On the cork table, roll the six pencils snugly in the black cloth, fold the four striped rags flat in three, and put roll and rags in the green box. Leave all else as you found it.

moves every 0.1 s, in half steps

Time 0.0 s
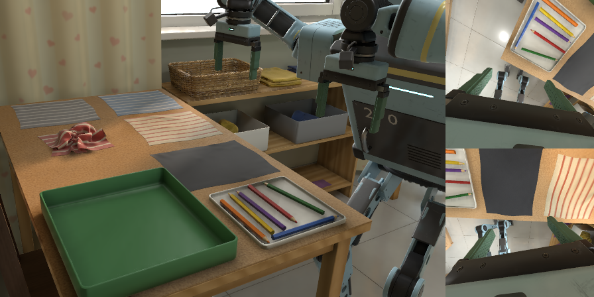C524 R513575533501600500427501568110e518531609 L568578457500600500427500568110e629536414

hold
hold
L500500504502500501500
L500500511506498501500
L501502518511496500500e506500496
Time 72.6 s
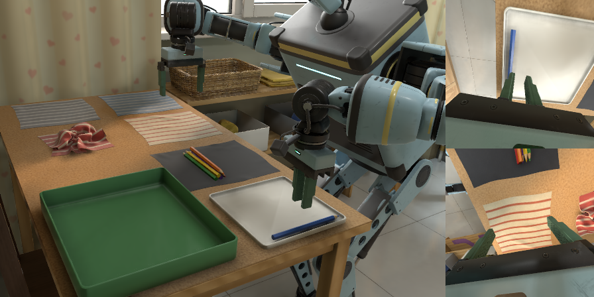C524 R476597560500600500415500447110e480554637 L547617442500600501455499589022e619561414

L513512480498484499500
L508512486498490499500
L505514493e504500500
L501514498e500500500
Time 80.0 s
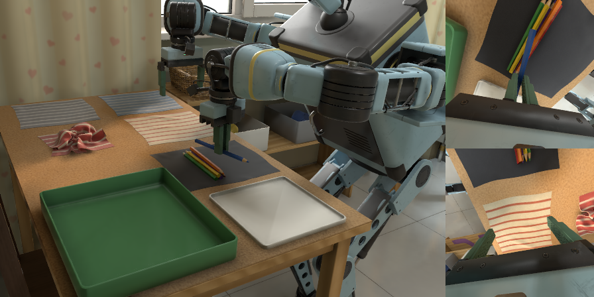C524 R476597560500600500415500447110e480554636 L504614497500600500570500571011e559558443

L459510550500530500500
L466512542502526501500
L472512534501522503500
L479510523499516502500
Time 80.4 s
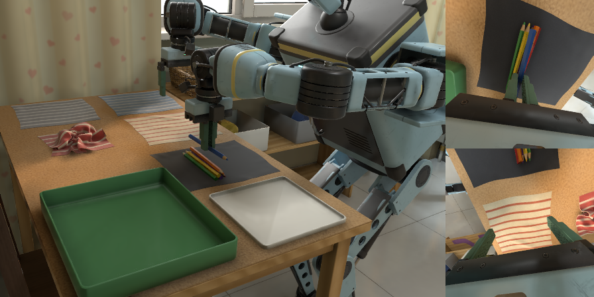C524 R476597560500600500415500447110e480554636 L496616506500600500583500556011e552560453

L487510516500510500500
L494512508
L499512502
L500512500e500498500
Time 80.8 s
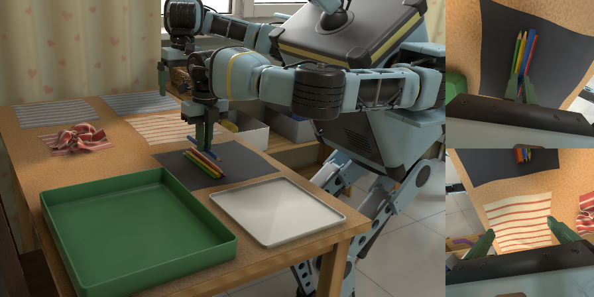C524 R476597560500600500415500447110e480554636 L494618508500600500586500552011e550562455

L500512500
L500512500
L501514498
hold
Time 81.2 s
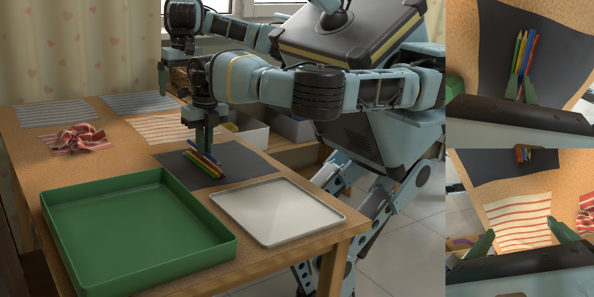C524 R476597560500600500415500447110e480554637 L494621508500600500585500552011e550562455

L500502500
hold
hold
L499504502
L499508502
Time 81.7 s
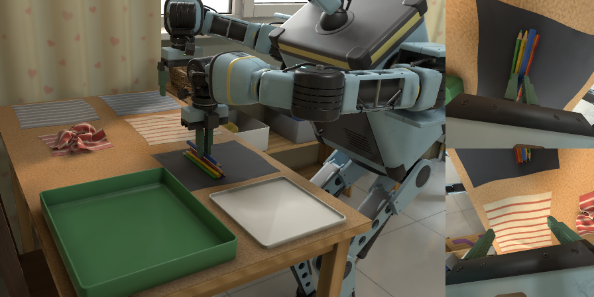C524 R476597560500600500415500447110e480554637 L494622508500600500585500552011e550563455

L500508500
L500508500
L502508501
L501508503
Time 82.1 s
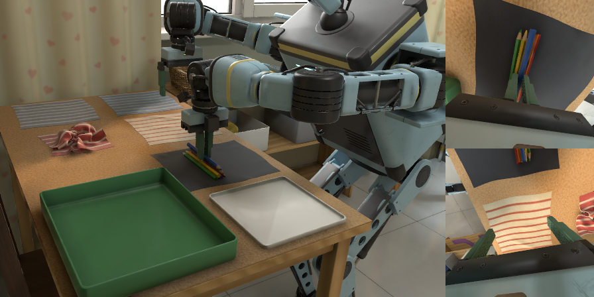C524 R476597560500600500415500447110e480554637 L494624508500600500585500552011e550564455

hold
hold
hold
L500500500500502500505
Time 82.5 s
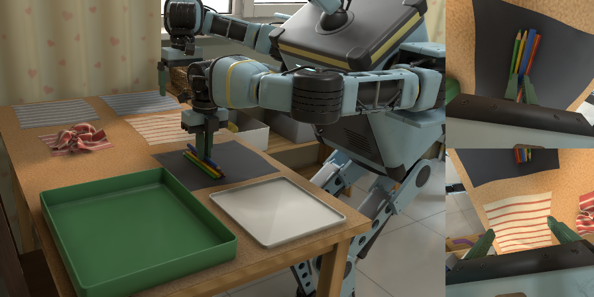C524 R476597560500600500415500447110e480554637 L494624508500600500586500552012e550564456

hold
hold
hold
hold
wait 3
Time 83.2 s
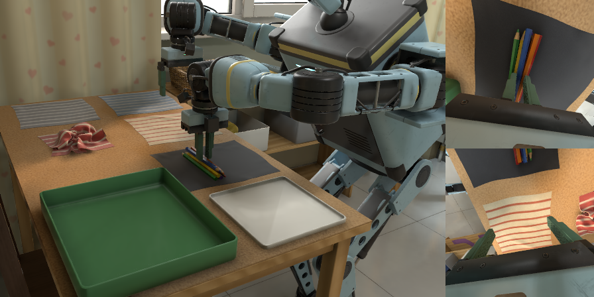C524 R476597560500600500415500447110e480554637 L494624508500600500586500551016e550564456

R496504489500500500490 L500488500
R490508478500500500480 L500474500
R488510473 L499470497
R487512470500500500488 L501474498
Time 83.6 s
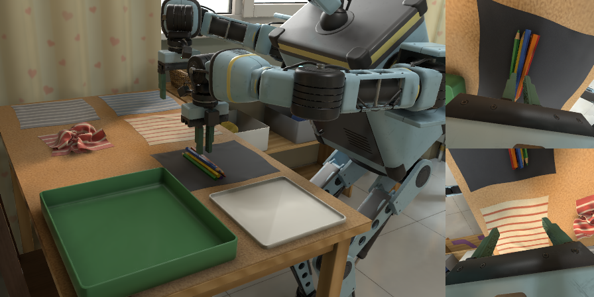C524 R474599555500600500415500447083e479554633 L494619508500600500586500551016e550562455

R488512467 L500480500
R490514463500500500489 L500486500
R491516457 L499492493
R491520450500500500487 L496496485500500500505
